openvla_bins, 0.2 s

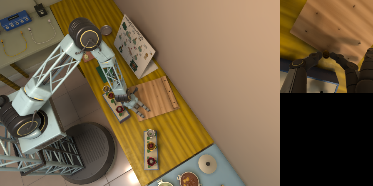R -48 77 1437, 21 23 95, 74 60 -31, 22, tips 0 -25 176, 30 123 158, 0 21 178, -30 124 158. Base. Camera 1401, -4 -39 -92

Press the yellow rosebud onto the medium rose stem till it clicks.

128 128 128 128 128 128 9 128 131 126 128 125 130 128 122 125 128 125 129 128 128 128
